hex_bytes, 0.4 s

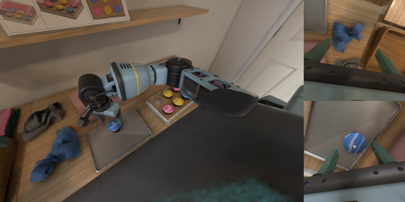R -188 426 234, 0 100 0, -98 0 18, 81. L -417 255 48, 0 100 0, -81 0 -58, 110. Base. Head -35 50. Camera 511, 0 77 64, 100 0 0

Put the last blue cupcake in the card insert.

7F68038AA800800800441800800800800800800000800800800800800
